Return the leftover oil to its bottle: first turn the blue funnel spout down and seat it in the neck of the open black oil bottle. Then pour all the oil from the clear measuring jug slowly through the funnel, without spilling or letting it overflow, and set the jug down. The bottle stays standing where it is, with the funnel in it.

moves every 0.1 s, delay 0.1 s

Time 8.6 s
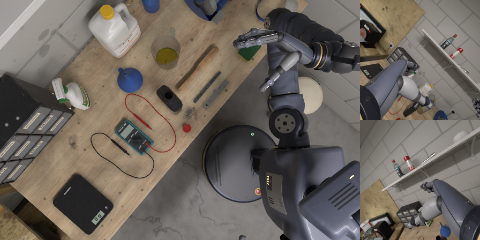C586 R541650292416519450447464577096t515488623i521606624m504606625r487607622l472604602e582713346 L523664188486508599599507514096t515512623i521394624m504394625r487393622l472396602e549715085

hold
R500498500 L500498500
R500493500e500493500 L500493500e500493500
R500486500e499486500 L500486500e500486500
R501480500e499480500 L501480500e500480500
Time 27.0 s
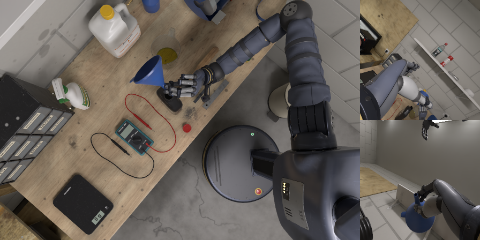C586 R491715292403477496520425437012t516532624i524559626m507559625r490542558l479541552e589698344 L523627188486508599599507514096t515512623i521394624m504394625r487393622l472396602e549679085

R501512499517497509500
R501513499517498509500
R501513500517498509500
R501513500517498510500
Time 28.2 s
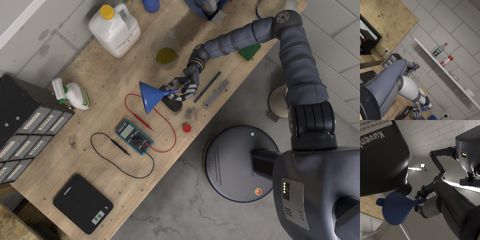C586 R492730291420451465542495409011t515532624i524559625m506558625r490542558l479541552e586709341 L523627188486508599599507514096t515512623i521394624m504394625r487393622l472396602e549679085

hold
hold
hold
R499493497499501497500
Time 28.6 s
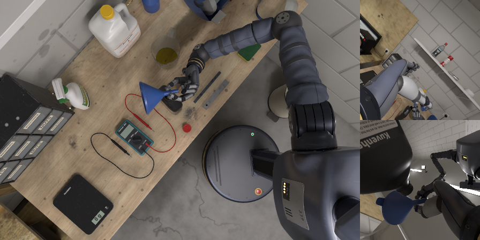C586 R492730291421450465541498409011t515532624i524559625m506558625r490542558l479541552e586709341 L523627188486508599599507514096t515512623i521394624m504394625r487393622l472396602e549679085

R497485493499502493500
R495478486499504488500
R492474479498505484500t499506499e484442511
R489475471497505482500e470434506
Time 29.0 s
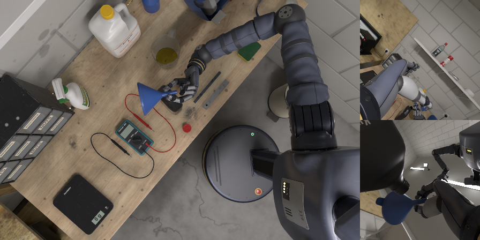C586 R491725289415457469538492408011t515532624i524559625m506558625r490542558l479541552e586700344 L523627189486508599599507514096t515512623i521394624m504394625r487393622l472396602e549679085

R486480467497506482500e469444500
R484484466498507482500e485469498
R485489465498506482500
R486491466498505484500e524553501
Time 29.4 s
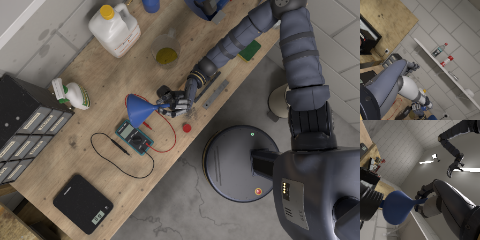C586 R486717277405478477528482406011t514532624i524558625m506558625r490542558l479541552e575678345 L523627188486508599599507514096t515512623i521394624m504394625r487393622l472396602e549679085

R486494470497505485500t502507498e521571495
R485495469497505486500
R484499467498504487500
R483500465498504487500e492588459
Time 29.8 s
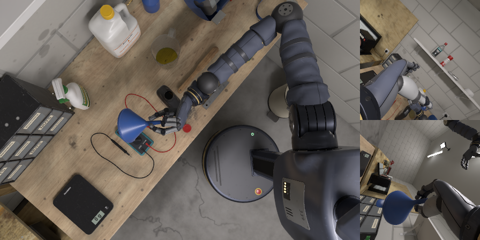C586 R479715264401500485514473405011t514533624i524558625m506558625r490542558l479541552e582704343 L523627189486508599599507514096t515512623i521394624m504394625r487393622l472396602e549679085

R481502462498504486500
R479505459497506484500
R478508455497506482500
R476511453497506481500
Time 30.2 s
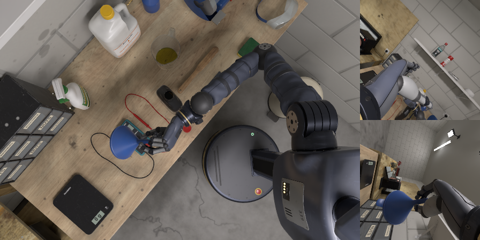C586 R472717249402520491502470405011t515533624i524558625m506558625r490542558l479541552e575740320 L523627188486508599599507514096t515512623i521394624m504394625r487393622l472396602e549679085

R476514453498506482500
R477516454498506482500
R478518456497506482500
R479521457497506482500
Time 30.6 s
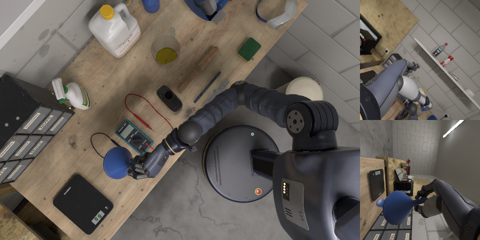C586 R461724228412548500483468407011t515533624i524558625m506558625r490542558l479541552e557752291 L523627188486508599599507514096t515512623i521394624m504394625r487393622l472396602e549679085

R480524459498506482500e470493463
R481526461498506482500e467484480
R481528465497506482500e466479489
R482530468497506482500e468477491
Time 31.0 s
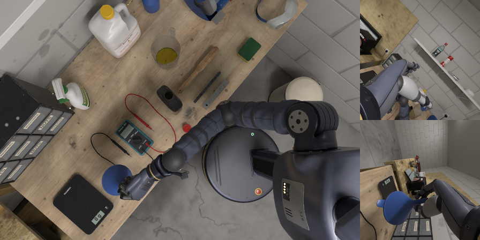C586 R453735210428569505466471410011t515533624i524558625m506558625r490542558l479541552e543749274 L523627188486508599599507514096t515512623i521394624m504394625r487393622l472396602e549679085

R484532473497506482500e471476491
R485533476497506482500e474477489
R487538479498505484500e483485485
R489544482498504489500m501499500e494495482
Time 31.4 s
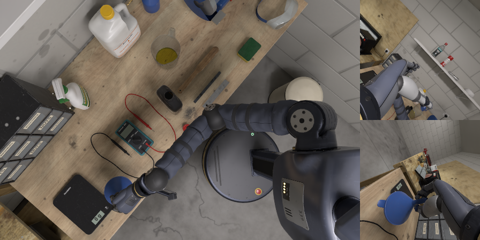C586 R446749198450586507452479415011t515533624i524558625m506558625r490542558l479541552e531739270 L523627188486508599599507514096t515512623i521394624m504394625r487393622l472396602e549679085

R493541488499502494500
R497531495
R500517499499500500500
hold
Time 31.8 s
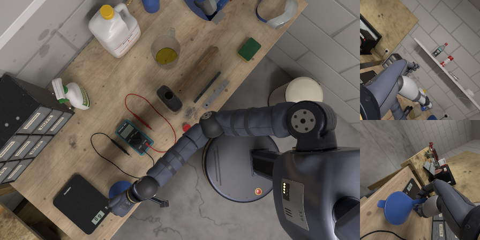C586 R443765192460591508446484417011t515533624i524559625m507559625r490542558l479541552e530738264 L523627188486508599599507514096t515512623i521394624m504394625r487393622l472396602e549679085

hold
hold
R499500500
R499500500500500498500
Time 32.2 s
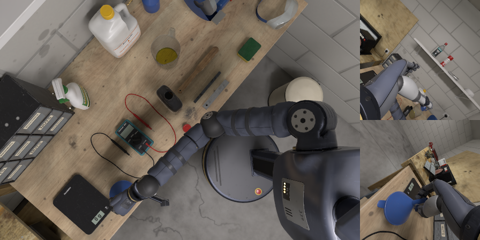C586 R443767192460591507446483417011t515533624i524559625m507559625r490542558l479541552e530739264 L523627188486508599599507514096t515512623i521394624m504394625r487393622l472396602e549679085

R498500500499500496500
R498501500499500494500
R498504500499500493500
R497504500498500493500
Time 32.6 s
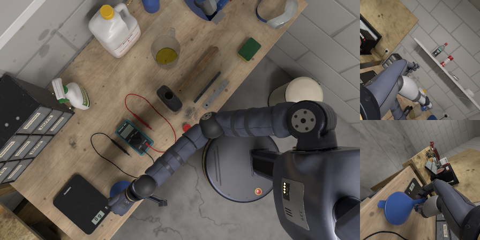C586 R443768192465593507445485418011t515533624i524559625m507559625r490542558l479541552e529738263 L523627188486508599599507514096t515512623i521394624m504394625r487393622l472396602e549679085

R497504500498500493500
R498507500499500494500
R499509501499500495500
R500510501
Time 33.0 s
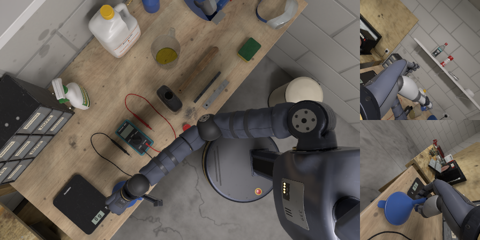C586 R442770192474596504444489418011t515533624i524559625m507559625r490542558l479541552e527735261 L523627188486508599599507514096t515512623i521394624m504394625r487393622l472396602e549679085

R500510500
R500509500t502506498m499498499
R500506500500500500500t502505498i500497499
Rt500502500i500499500m500499500
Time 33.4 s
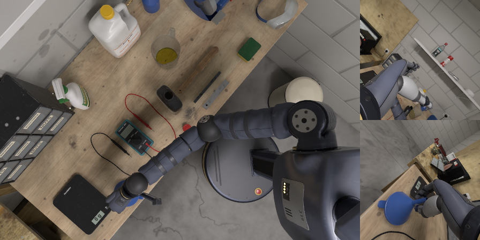C586 R442774192476597504444490418011t515533624i524559625m506558625r490542558l479541552e527735260 L523627188486508599599507514096t515512623i521394624m504394625r487393622l472396602e549679085

Rt499499500i500501500m501501500
Rt499498500i500502500m501503500
Rt500497500i500503500m500504500
R500500500t500496500i500504500m500505500
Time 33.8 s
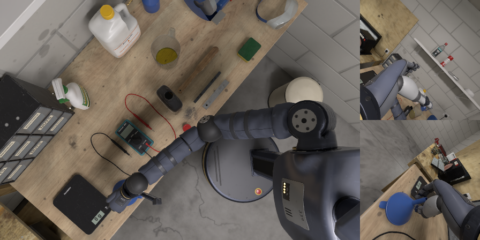C586 R442775192477597504444490418013t515531624i524560625m506559625r490542558l479541552e527736260 L523627188486508599599507514096t515512623i521394624m504394625r487393622l472396602e549679085

Rt500490500i500511500m500512500r500500502l500498502
Rt500492500m500510500l501498503
Rr500499506l501498503
Rl500500505
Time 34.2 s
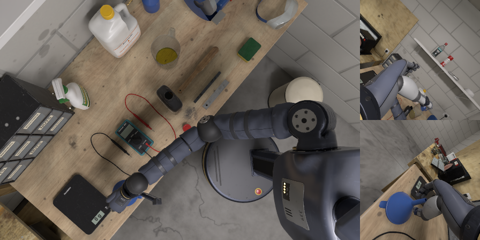C586 R442775192477597504444490418032t515523624i524570625m507570625r490542559l478540554e527735260 L523627188486508599599507514096t515512623i521394624m504394625r487393622l472396602e549679085

Rr500499505l500500504
Rr500500502
Rr500500502
hold
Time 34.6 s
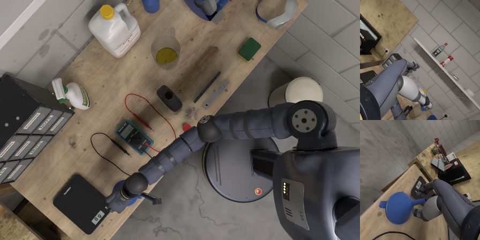C586 R442775192477597504444490418036t515521624i524572625m507572625r490541566l478539559e527735260 L523627188486508599599507514096t515512623i521394624m504394625r487393622l472396602e549679085

hold
R500493501t500493500i499507500m500507500
R500486501
R500482502497502499500i500506500
R501483503493505497500
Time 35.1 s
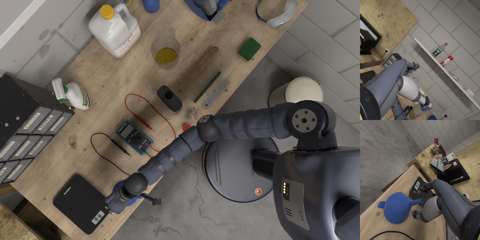C586 R442772192477597504444490418046t514516624i523577625m507577625r490541566l478539559e527735260 L523627188486508599599507514096t515512623i521394624m504394625r487393622l472396602e549679085

R501485504489507496500
R501486505486509495500
R501488506485511494500e506508510
R501490507484511494500e504505517
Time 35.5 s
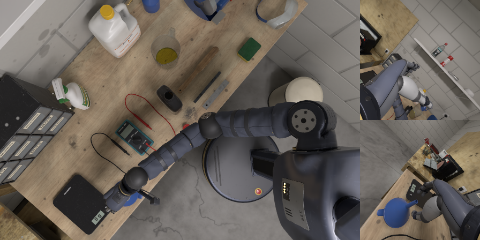C586 R442765194482598489434480428050t514514624i524579625m507579625r490541566l478539559e528737263 L523627188486508599599507514096t515512623i521394624m504394625r487393622l472396602e549679085

R501490507484511494500e503502522
R502492508484510494500e505503520
R503494508484510494500e507504519
R502496508485511495500e509506516
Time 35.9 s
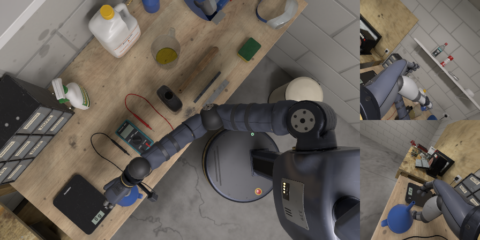C586 R443761196487594469421471445050t514514624i524579625m507579625r490541566l478539559e530738270 L523627188486508599599507514096t515512623i521394624m504394625r487393622l472396602e549679085

R502496507485511495500
R503498507484510494500
R503499508484510494500
R503500508484511494500
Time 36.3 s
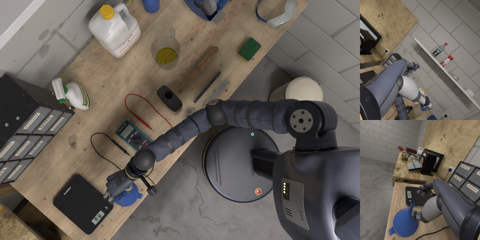C586 R444759198488586450412468466050t514514624i524579625m507579625r490541566l478539559e535742275 L523627188486508599599507514096t515512623i521394624m504394625r487393622l472396602e549679085

R503500508484511495500
R503502507485511495500
R503503507485510494500e515510504
R503504506484510494500e514508505
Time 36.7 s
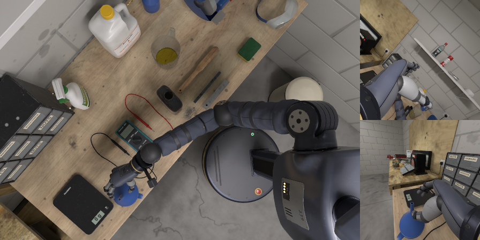C586 R446759201485573433406469488050t514514624i524579625m507579625r490541566l478539559e543749275 L523627188486508599599507514096t515512623i521394624m504394625r487393622l472396602e549679085

R502504507484511495500e516509502
R503506506484511494500e516510500
R503506506484511494500e515509499
R503507505485510495500e515509497
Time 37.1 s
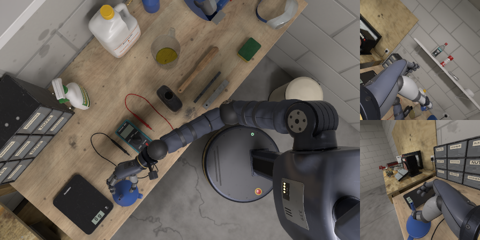C586 R446761203480559422403476507050t514514624i524579625m507579625r490541566l478539559e549752276 L523627188486508599599507514096t515512623i521394624m504394625r487393622l472396602e549679085

R502507503485510495500e517510491
R502508503484511494500e519511483
R502508502484511494500
R502508502485510495500
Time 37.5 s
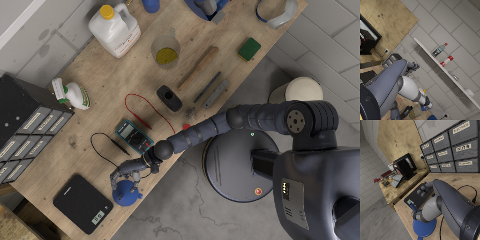C586 R447763204471542414404488526050t514514624i524579625m507579625r490541566l478539559e556757272 L523627188486508599599507514096t515512623i521394624m504394625r487393622l472396602e549679085

R502507501489508496500
R501505501492506497500
hold
hold
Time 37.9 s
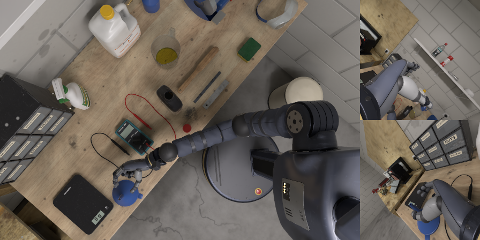C586 R447765205462528412408500540050t514514624i524579625m507579625r490541566l478539559e563759264 L523627188486508599599507514096t515512623i521394624m504394625r487393622l472396602e549679085

R500500500500500500500
hold
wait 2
R499506496
R497513491t501503500i500497500m500497500
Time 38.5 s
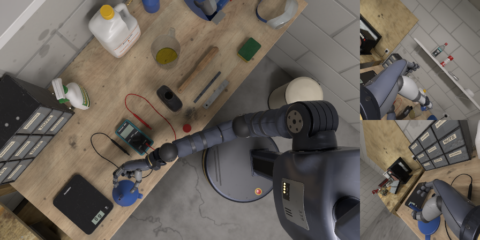C586 R447765205462528412408500540050t514514624i524579625m507579625r490541566l478539559e563760264 L523627188486508599599507514096t515512623i521394624m504394625r487393622l472396602e549679085

R495520485t501505500i500498500m500498500r500500499
R493522482t500504500i500497500m500497500r500499500
R492519482t500502500m500499500
R493515484t500505500i499497500m500497500r500500498l500500499
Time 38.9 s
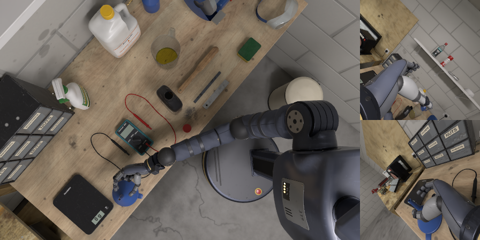C586 R445773199462528412408500540044t515518624i524577625m507577625r490540566l479539559e560758261 L523627188486508599599507514096t515512623i521394624m504394625r487393622l472396602e549679085

R495510488t500504500i500495500m500495500r500501500l500500501
R497506492t500504500i500495500r500500501
R499503496t500501500i500499500m500499500r500500501l501500501
Rt500506499i500497499m500498499r500500498l501500498
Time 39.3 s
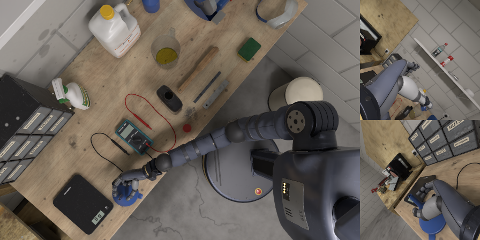C586 R443778194462528412408500540035t515522624i524572625m506572625r490540566l478539560e556757258 L523627188486508599599507514096t515512623i521394624m504394625r487393622l472396602e549679085

R500500500t500501500i500499500m500499500r500500499l501500500
Rt500504500i500497500m500497500r500500499l500500499
Ri500497501m500496501r500500501l500500501
Rt500503500i500496500m500496500r500500501
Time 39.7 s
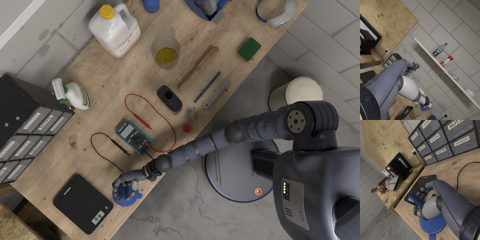C586 R443778193462528412408500540030t515525624i524570625m506570625r490540565l479539559e556756258 L523627188486508599599507514096t515512623i521394624m504394625r487393622l472396602e549679085

Rt500503500i500495500m500495500
Rt500503500i500494500m500495500
Rt500503500i500495500m500495500
Rt500503500i500494500m500495500
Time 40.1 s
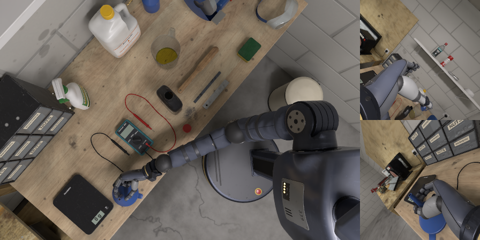C586 R443778193462528412408500540020t515529624i524564626m506564625r490540566l479539560e556756258 L523627188486508599599507514096t515512623i521394624m504394625r487393622l472396602e549679085

Rt500503500i500494500m500495500
Rt500499500i500494500m500495500
Rt500503499i500498499m500499499
Rt500508498i499498498m500499498r500500497l500500498
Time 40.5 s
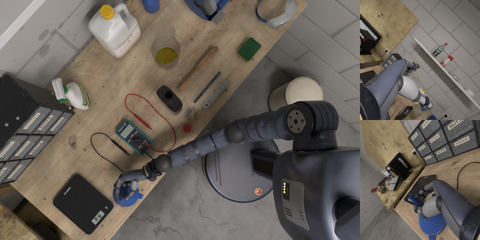C586 R443778193462528412408500540015t515530624i524559626m507560626r490540566l479539560e556756258 L523627188486508599599507514096t515512623i521394624m504394625r487393622l472396602e549679085

Rl501500497
Rt500509498i499497499m500497499r500500497
Rt501507498i499496499r500500497l501501497
Rr500500497
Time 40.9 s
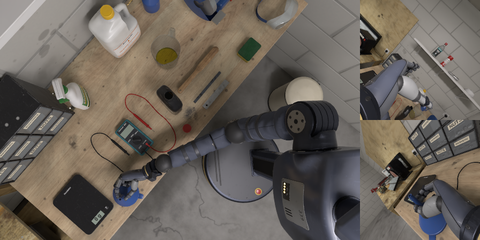C586 R443778193462528412408500540014t515531624i524560625m507560625r490540563l479539557e556756258 L523627188486508599599507514096t515512623i521394624m504394625r487393622l472396602e549679085

Rr500500497l500500498
Rr500501497l500500498
R500498500
R502489503
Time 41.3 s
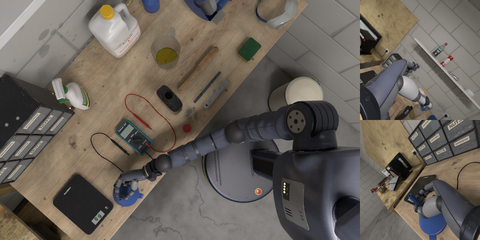C586 R443778193462528412408500540014t515531624i523559625m507560625r490540559l479540554e556756258 L523627188486508599599507514096t515512623i521394624m504394625r487393622l472396602e549679085

R504477508500500501500r500501499l500501499
R508463515501500504500
R512454520501500507500
R515451524502500511500
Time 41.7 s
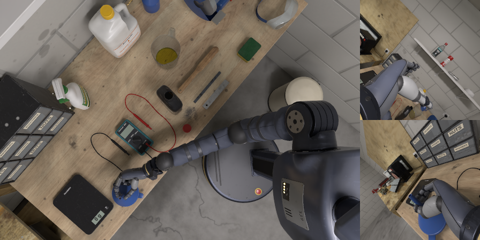C586 R444771196462528412408499540014t515531624i523559625m507560625r490541558l479540553e560758258 L523627188486508599599507514096t515512623i521394624m504394625r487393622l472396602e549679085

R517452526503500514500
R519455528504501516500
R521458531504501517500
R523461533505501517500
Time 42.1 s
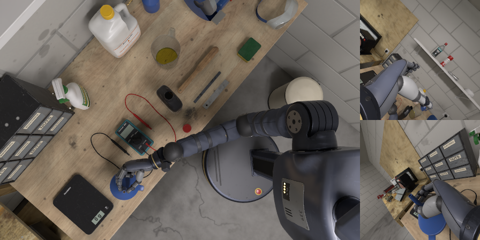C586 R451749208456524414411479540014t515531624i523559625m507560625r490542558l478541553e568761266 L523627188486508599599507514096t515512623i521394624m504394625r487393622l472396602e549679085

R525464535506501518500
R526468537506501518500
R527471538506501518500
R526475539506502518500
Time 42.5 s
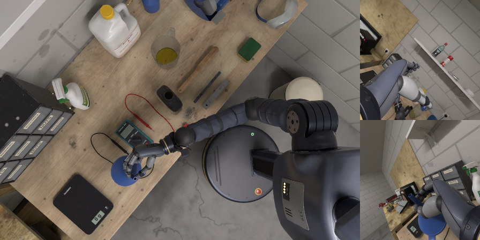C586 R461733223448520417420453538014t516531624i523559625m507560625r490542558l478541553e575760283 L523627188486508599599507514096t515512623i521394624m504394625r487393622l472396602e549679085

R526479538507502518500
R525482537508502518500
R524484536508503518500
R523488535508503518500
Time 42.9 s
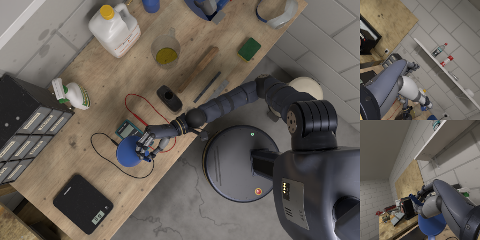C586 R473723239442514420437430534013t516531624i523559625m507560625r490542558l478541553e584753303 L523627188486508599599507514096t515512623i521394624m504394625r487393622l472396602e549679085

R521490534508503518500
R520492533509503517500
R518494531510504517500
R516496530510504517500
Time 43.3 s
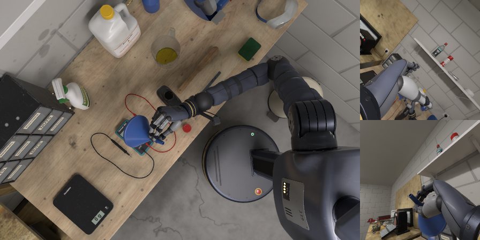C586 R482718254435508424459413526013t516531624i523559625m507560625r490542558l478541553e593743317 L523627188486508599599507514096t515512623i521394624m504394625r487393622l472396602e549679085

R515498529510505516500
R514499527510505516500
R512500525510505516500
R510501524511505515500
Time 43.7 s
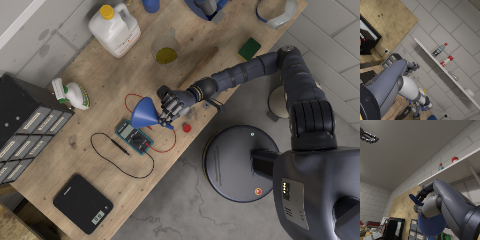C586 R489716266429503430482402513013t516531624i523559625m507560625r490542558l478541553e599737323 L523627188486508599599507514096t515512623i521394624m504394625r487393622l472396602e549679085

R508502522511505515500
R507502520511505515500e504500500
R506502518512506515500
R505503517512506514500
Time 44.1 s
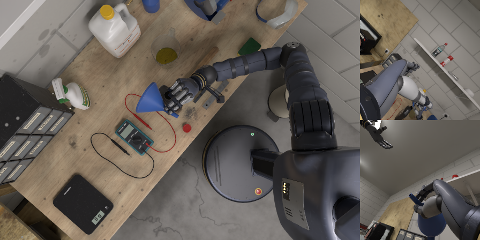C586 R493716276424498435505400497013t516531624i523559625m507560625r490542558l478541553e602735325 L523627188486508599599507514096t515512623i521394624m504394625r487393622l472396602e549679085

R504504515512506514500
R503505514512506514500
R502505512513507514500
R501505510513507513500
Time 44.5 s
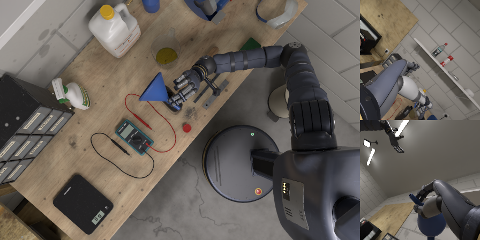C586 R494718283419493442524406478013t516531624i523559625m507560625r490542558l478541553e602735325 L523627188486508599599507514096t515512623i521394624m504394625r487393622l472396602e549679085

R501505509513507512500t499507499i500496499m499497499r499501499
R500505508513507512500
R499506507514507512500
R499506506514507512500
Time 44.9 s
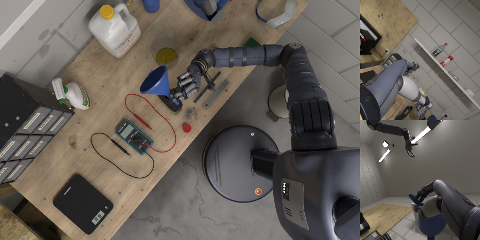C586 R495720287415489448537418457014t515531624i524559625m506560625r490542557l478541552e602735325 L523627188486508599599507514096t515512623i521394624m504394625r487393622l472396602e549679085

R499506505514507512500
R498506504514508511500
R498506504514508511500
R498507503514508510500
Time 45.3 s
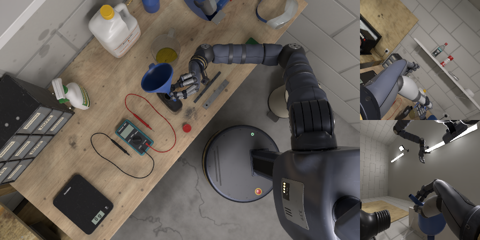C586 R494723289412484455544437437014t515531625i524559625m506560625r490542557l478541552e601736324 L523627188486508599599507514096t515512623i521394624m504394625r487393622l472396602e549679085

R498507502514509510500
R499507501515509510500
R499507500515509509500
R499507500515509509500
